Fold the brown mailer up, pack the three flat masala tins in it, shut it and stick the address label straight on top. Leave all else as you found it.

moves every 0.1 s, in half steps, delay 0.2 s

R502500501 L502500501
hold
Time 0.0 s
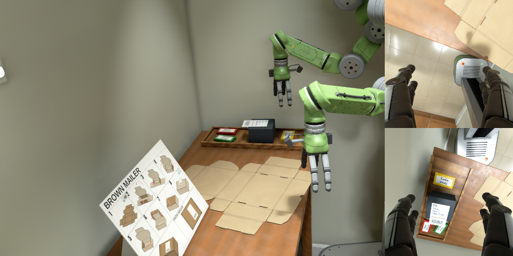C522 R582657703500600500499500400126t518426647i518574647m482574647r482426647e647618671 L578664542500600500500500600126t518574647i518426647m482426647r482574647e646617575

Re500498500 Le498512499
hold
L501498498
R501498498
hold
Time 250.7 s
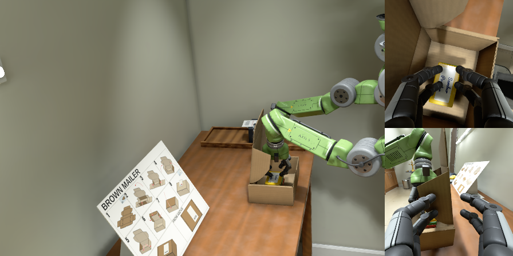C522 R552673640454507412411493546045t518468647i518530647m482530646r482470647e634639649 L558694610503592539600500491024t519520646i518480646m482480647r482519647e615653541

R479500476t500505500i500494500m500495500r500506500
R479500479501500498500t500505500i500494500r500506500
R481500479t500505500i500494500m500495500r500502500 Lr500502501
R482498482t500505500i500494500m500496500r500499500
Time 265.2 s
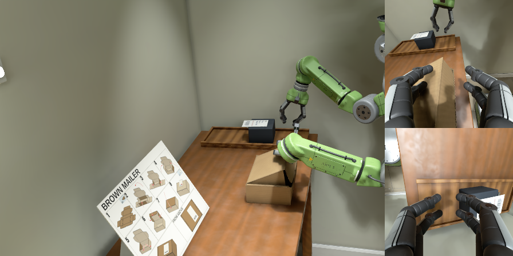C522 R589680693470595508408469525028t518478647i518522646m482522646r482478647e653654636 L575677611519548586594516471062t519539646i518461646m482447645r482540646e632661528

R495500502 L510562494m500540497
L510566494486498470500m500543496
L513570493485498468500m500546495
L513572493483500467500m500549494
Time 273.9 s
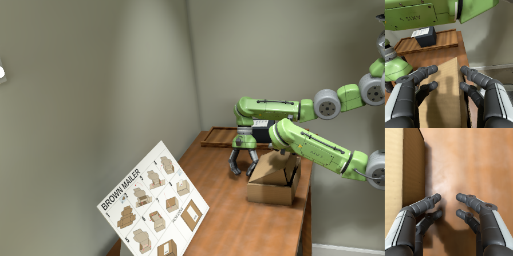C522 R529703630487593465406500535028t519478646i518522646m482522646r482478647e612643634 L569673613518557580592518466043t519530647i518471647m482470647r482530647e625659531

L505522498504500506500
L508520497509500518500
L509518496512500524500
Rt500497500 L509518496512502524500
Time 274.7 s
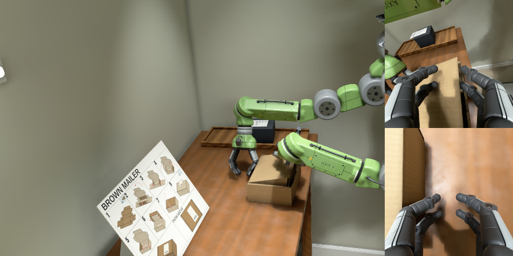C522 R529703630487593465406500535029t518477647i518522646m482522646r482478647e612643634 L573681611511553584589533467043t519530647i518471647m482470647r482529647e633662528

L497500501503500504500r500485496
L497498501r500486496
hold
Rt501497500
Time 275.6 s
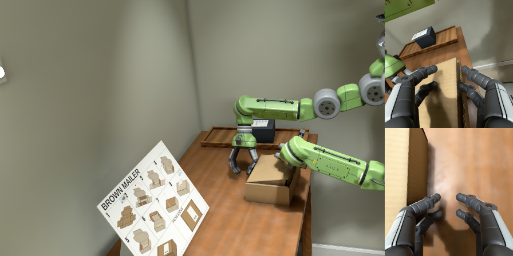C522 R529699632487593466406500534031t519475647i518522646m482522646r482479647e612640635 L573682611511551585588535468052t519534647i518467647m482466647r482525645e636663527

R554440558514500507500 L512500495501502485500r500511502
R564458564515498505500 L511498496499502484500r500510501
R570472566513498504500 L511500496497502483500
R573480568513500504500 L508500497496500485500r500503500
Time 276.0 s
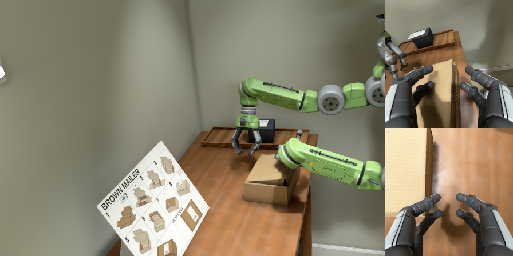C522 R535685642483595474406493534028t518477647i518522646m482522646r482478647e618640636 L575682610517549585591526467061t519539647i518462647m482462647r482533646e635663527

R573484568514500503500 L508504497494500486500
R573486568514498503500 L509502496494500486500
R575488569515498505500 L509502496495500484500m500503500
R578488568515500505500 L508504497494500486500
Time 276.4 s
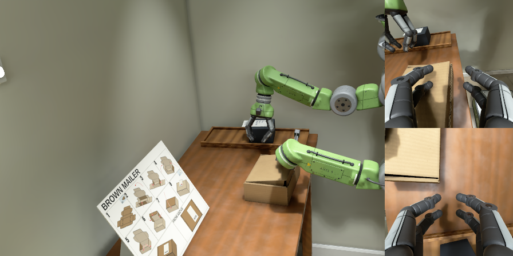C522 R552679659479597485407484532028t518478647i518522646m482522646r482478647e633643637 L577683610524550583593512466062t519539647i518462647m482459647r482539646e632662528

R577492565514500503500 L507506499496500489500m500504500
R577496565514498503500 L505508498497500492500
R576500567516498504500 L504508497496500494500m500504500
R577504565515500505500 L503508499498500495500
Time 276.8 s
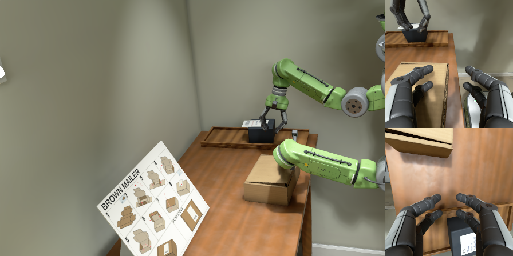C522 R566678673475597494407478530028t518478647i518522646m482522646r482478647e642645637 L578683609528550582594503466062t519539647i518462647m482459647r482539646e631661528

R578506564513500504500 L503508499498500495500
R575506560514500503500 L503508499498500495500
R550504539511500501500
hold
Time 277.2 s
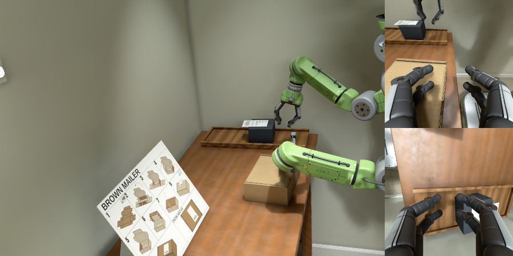C522 R585678690470595505408470526028t518478647i518522646m482522646r482478647e653651635 L579686609531550581594498466062t519539647i518462647m482462647r482539646e630661529

hold
R499500497500500500500
Lm500501500
L500498496t500498500i500502500m500503500r500498500
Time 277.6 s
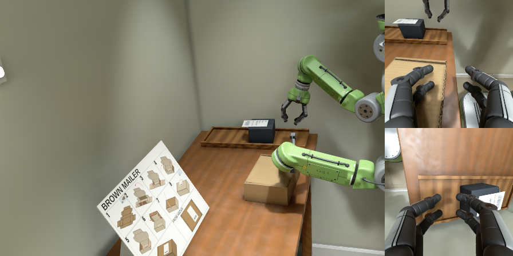C522 R589679693470595508408469525028t518478647i518522646m482522646r482478647e654651635 L579686609531550581594497466062t519539647i518462647m482462647r482539646e630661529

L488478480496502500500t500492500i500508500m500508500r500492500
L471454463495502502500t500488500i500512500m500512500r500488500
L453460443492502503500t500488500i500512500m500512500r500488500
L442480428489504504500t500497499i500505499m500504499r500496499
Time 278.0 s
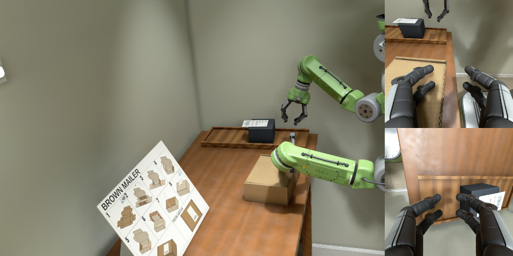C522 R589679693470595508408469525028t518478647i518522646m482522646r482478647e654651635 L576683606532551580594497465053t519534647i518466647m482467647r482535647e628659530

L436490423488504505500t500488496i500517495m500517495r500483495
L433492419488504505500t500496500i500503500m500502500r500496500
Re500498500 L435494420487504504500t500493499i500510498m500510498r500491498e439476496
L437494424487504504500t500503502i500496502m500495502r500504502e443470494
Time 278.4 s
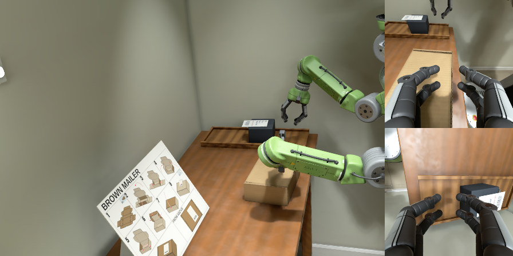C522 R589679693470595508408469525028t518478647i518522646m482522646r482478647e654651635 L565679593532557576593497463033t519525646i518476646m482477645r482524645e620656530

L460494451t500502501e462472495
Re493520510 L487496482496500503500r500504502e487484498
L502500496
hold
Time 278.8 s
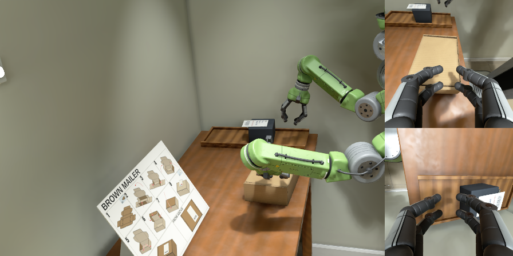C522 R589679693470595508408469525028t518478647i518522646m482522646r482478647e654650635 L553677578532563571592496461027t519522646i518480646m482480646r482521646e609650529

R502496501 Li500499500
hold
R501492498e500492500 L501492498e498494499
R501478498e500480500 L501480498e498482499
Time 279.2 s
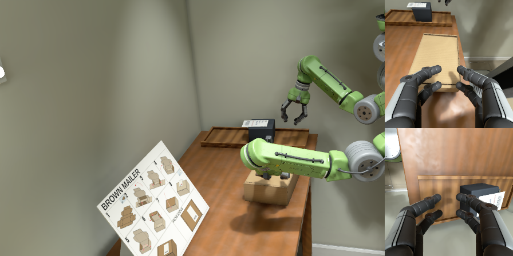C522 R589679693470595508408469525028t518478647i518522646m482522646r482478647e653653636 L553678578531564570592497462029t519523647i518478646m482478646r482523647e609649529

R503466499e496470503 L503466499e497472501
R503460499e496466503 L503458499e497466501
R503460499e496464503 L503460499e497464501
R501462498e499464502 L500462500e497464501
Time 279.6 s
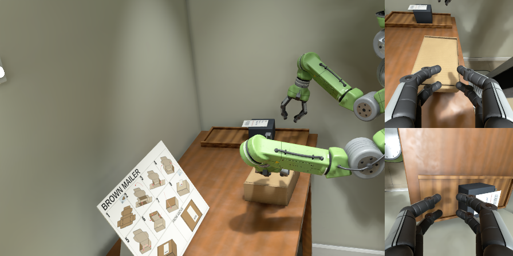C522 R589673693470595508408469525028t518478647i518522646m482522646r482478647e653647636 L553672578531564570592497462030t519523647i518477646m482478646r482523647e609644529

R501466498e500466500 L500466500e497466501
R501466498e500466500 L503468499e497466501
R503466499e499466502 L503466499e500466500
R503466499e499466502 L503464499e497466501
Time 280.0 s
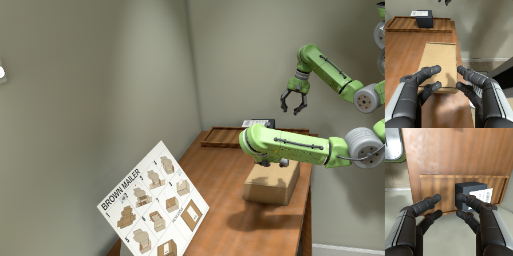C522 R589665693470595508408469525028t518478647i518522646m482522646r482478647e653640636 L553664578531564570592497462030t519523647i518477646m482478646r482523647e609636529

R503466499e499466502 L503466499e497468501
R501466498e499466502 L501466498e497468501
R501466498e499468502 L501466498e497466501
R501466498e499468502 L501466498e498466499
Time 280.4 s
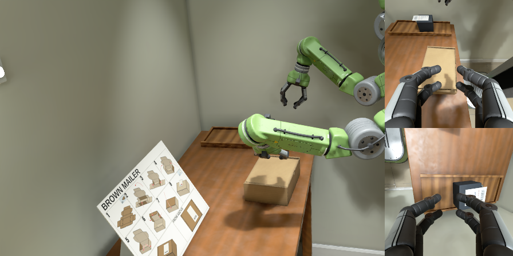C522 R589659693470595508408469525028t518478647i518522646m482522646r482478647e653634636 L553658578531564570592497462030t519523647i518477646m482478646r482523647e609630529

R503468499e499468502 L503468499e498468499
R502470501e500470500 L503472499e500470500
R503480499e503474499 L503482499e500476500
Le497490501
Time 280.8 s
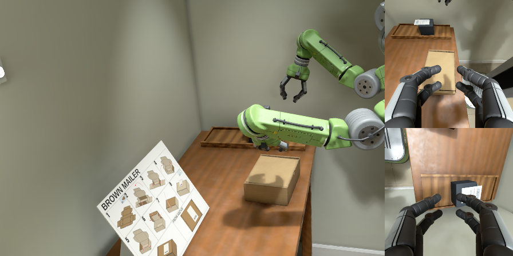C522 R589652693470595508408469525028t518478647i518522646m482522646r482478647e653627636 L553650578531564570592497462030t519523647i518477646m482478646r482523647e609623529

hold
Re499500502 Le498500499
R500498500
hold
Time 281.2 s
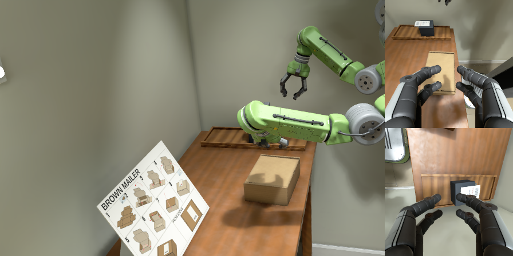C522 R589649693470595508408469525028t518478647i518522646m482522646r482478647e653624636 L553648578531564570592497462030t519523647i518477646m482478646r482523647e609620529

B502500500
B508500500
B516500500
B526501501
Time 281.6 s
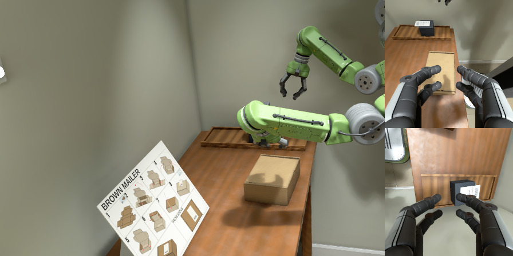C522 R589649693470595508408469525028t518478647i518522646m482522646r482478647e653624636 L553648578531564570592497462030t519523647i518477646m482478646r482523647e609620529

B534501501
B541501501
B547501501
B550501501
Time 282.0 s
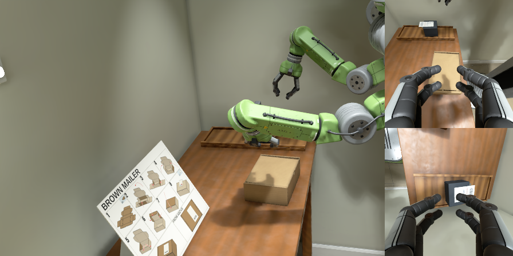C522 R580649696470595508408468525028t518478647i518522646m482522646r482478647e643624639 L544648581531564570592497462030t519523647i518477646m482478646r482523647e599620532

B552501501
B553501501
B553501501
B551501501
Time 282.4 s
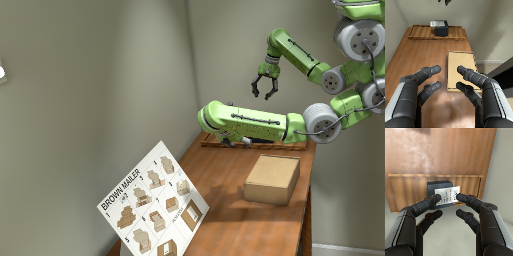C522 R555650704470595508408469524028t518478647i518522646m482522646r482478647e617624648 L519648589531564570593497462030t519523647i518477646m482478646r482523647e573620541

B546501501
B541501501
B534501501
B526501501
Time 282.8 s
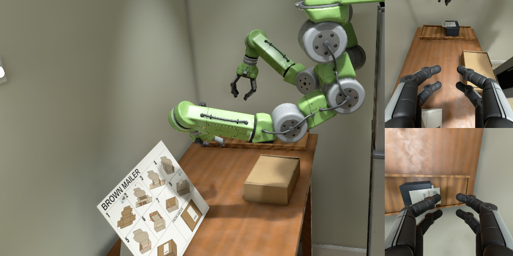C522 R533650711470595508408469524028t518478647i518522646m482522646r482478647e597624654 L498649595531564570593496463030t519523647i518477646m482478646r482523647e554620547

B517501501
B508500500
hold
L505496498
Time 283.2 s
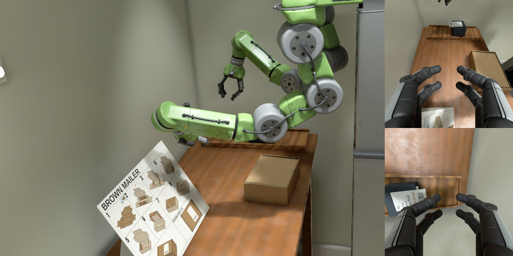C522 R524650713470595508408469524028t518478647i518522646m482522646r482478647e589624656 L489649598531564571593496463030t519523647i518477646m482478646r482523647e547620549

hold
hold
hold
R496518507496500487500
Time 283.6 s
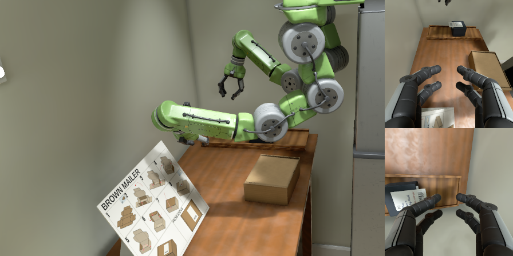C522 R525649713470595508408469524028t518478647i518522646m482522646r482478647e589624657 L490648598530564571593497463030t519523647i518477646m482478646r482523647e546620549

R500534513493500474500
R501538516493500470500
R504538515492500467500
R504538515492500467500
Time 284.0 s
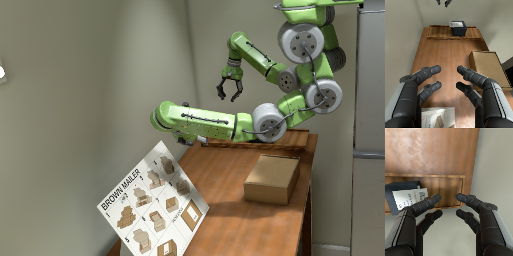C522 R524653715479598505405479525028t518478647i518522646m482522646r482478647e585622660 L489648598531564571593497463030t519523647i518477646m482478646r482523647e546620549

R503538513493500470500
R504538511493500470500
R506538510493500470500
R512536508493500470500
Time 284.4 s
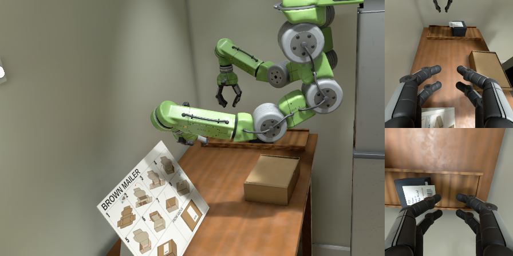C522 R525664718507600498403507525028t518478647i518522646m482522646r482478647e574617668 L489648598531564571593497463030t519523647i518477646m482478646r482523647e546620549

R513536504493500470500e460474527
R514536503493498470500
R517536502493498470500
R520536501493500470500
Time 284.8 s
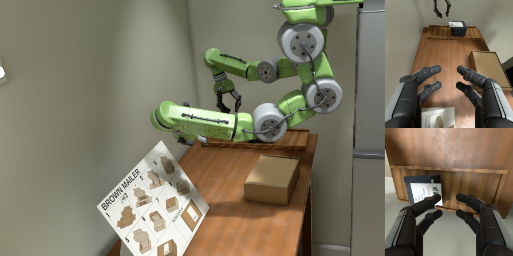C522 R528672720531595492408532524028t518478647i518522646m482522646r482478647e565612675 L489648598530564571593497463030t519523647i518477646m482478646r482523647e546619549

R518532500494500472500
R512518499497500483500
hold
hold
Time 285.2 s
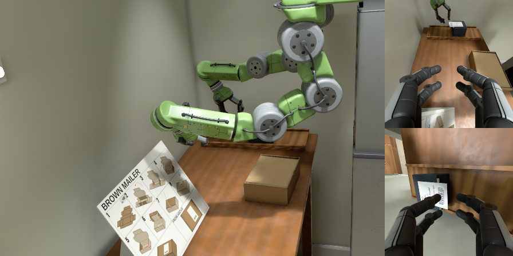C522 R532680720551585486418553521028t518478647i518522646m482522646r482478647e557609680 L489648598531564571593497463030t519523647i518477646m482478646r482523647e546619549

hold
R501498498500500500500
R503502499499500497500
R509516496497500487500
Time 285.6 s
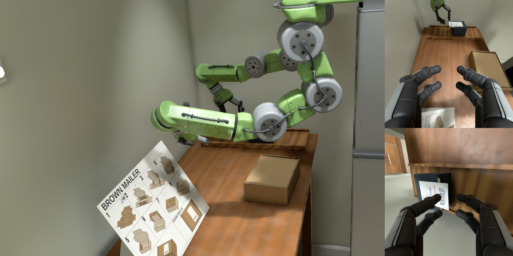C522 R532680720552585487418553521028t518478647i518522646m482522646r482478647e557609680 L489648598531564571593497463030t519523647i518477646m482478646r482523647e546619549

R515530492494500477500
R520530492493500474500
R524524492496500478500
R527514491496498485500
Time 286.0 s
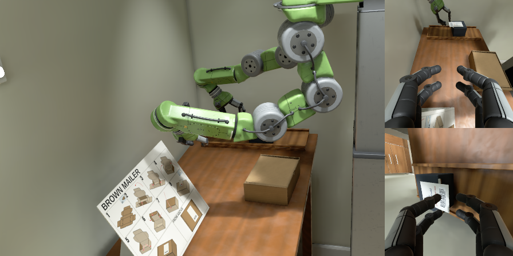C522 R534684720562577484425564519028t518478647i518522646m482522646r482478647e550606685 L489648598531564571593497463030t519523647i518477646m482478646r482523647e546619549

R525506490498498490500
R517500493498500495500
hold
R504498497
